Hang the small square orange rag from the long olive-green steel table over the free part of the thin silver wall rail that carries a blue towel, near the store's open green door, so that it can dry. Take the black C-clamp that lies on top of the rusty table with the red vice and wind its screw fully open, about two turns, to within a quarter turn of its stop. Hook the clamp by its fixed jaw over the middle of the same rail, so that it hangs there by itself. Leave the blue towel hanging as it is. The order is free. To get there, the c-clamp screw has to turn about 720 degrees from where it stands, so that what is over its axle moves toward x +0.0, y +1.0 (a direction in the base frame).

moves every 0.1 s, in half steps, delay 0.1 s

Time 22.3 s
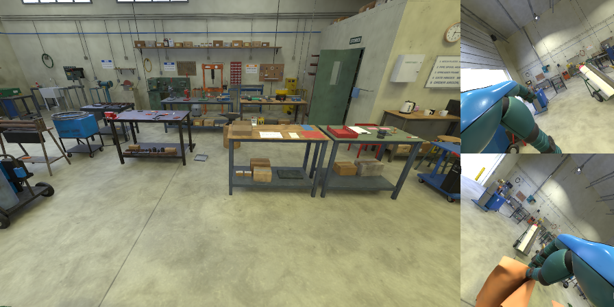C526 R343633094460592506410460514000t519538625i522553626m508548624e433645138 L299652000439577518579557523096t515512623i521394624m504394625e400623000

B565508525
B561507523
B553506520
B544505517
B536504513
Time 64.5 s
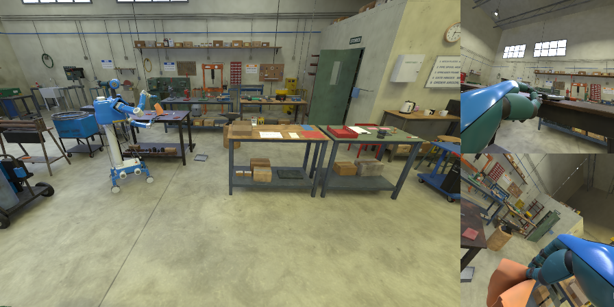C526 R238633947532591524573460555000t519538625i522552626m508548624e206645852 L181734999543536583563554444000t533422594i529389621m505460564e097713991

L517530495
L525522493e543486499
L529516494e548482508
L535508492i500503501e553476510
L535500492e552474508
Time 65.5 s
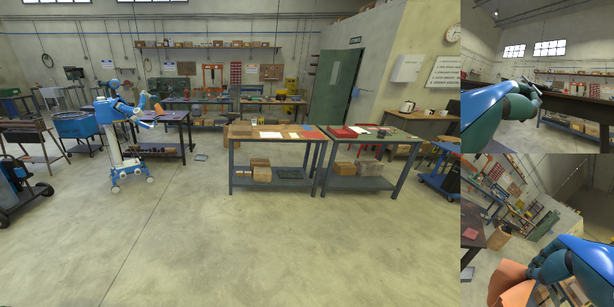C526 R238633947532591524573460555000t519538625i522552626m508548624e206645852 L193738999543536583563554444000t533422594i528391622m505460564e114705993

L506460498i502499500
L496458501
L488460501i502497499
L478464504e474512511
L472470504e466518503
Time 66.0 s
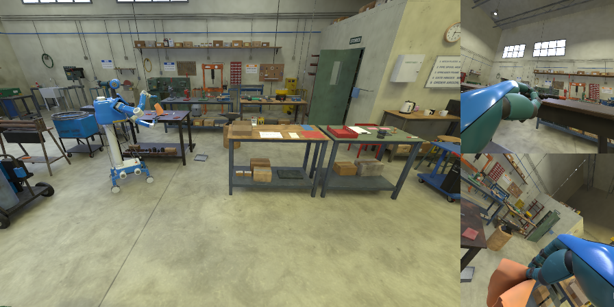C526 R238633947532591524573460555000t519538625i522552626m508548624e206645852 L195729999543536583563554444000t533422594i529393622m505460564e112706997

L467476507502500499500i501496498e462518504
L462482506i500496498e463516508
L460492507e462516504
L458500507i499497499e463514502
L460510507e465514501
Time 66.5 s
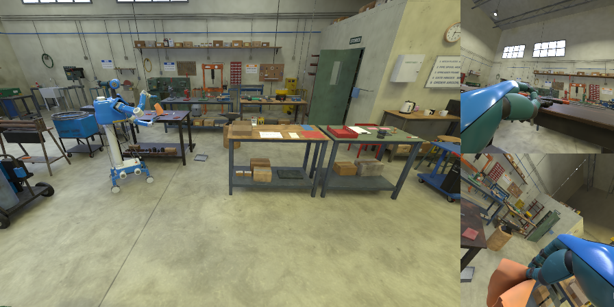C526 R238633947532591524573460555000t519538625i522552626m508548624e206645852 L187725999543536583563554444000t533422594i530390621m505460564e103710998

L464516506
L472524505
L478530504i498499500
L486534502i498500500
L494536500
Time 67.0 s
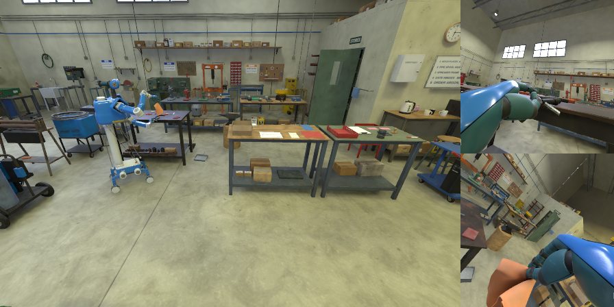C526 R238633947532591524573460555000t519538625i522552626m508548624e206645852 L181730999543536583563554444000t533422594i530388620m505460564e098712998

L501534498i498502501
L510532497
L519528495i498503501
L528522495i499503501
L531514493i499503501
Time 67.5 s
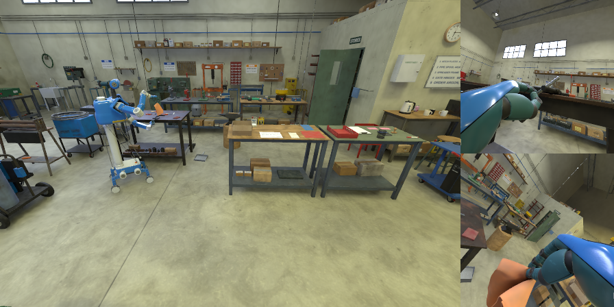C526 R238633947532591524573460555000t519538625i522552626m508548624e206645852 L182738999543535583563554445000t533422594i528388621m505460564e101711995

L533508493i500503502e547480491
L535498492i501504502e550476501
L535488492e550474507
L531480493e542476509
L528474495i502502500e534478511
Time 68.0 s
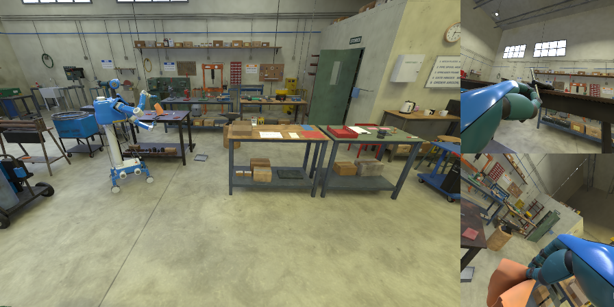C526 R238633947532591524573460555000t519538625i522552626m508548624e206645852 L191739999543535583563554445000t533422594i527390622m505460564e114706994

L519468495
L513462496i503500500
L504460499e494504502
L496458501i502498499e485508504
L486462502e474514503
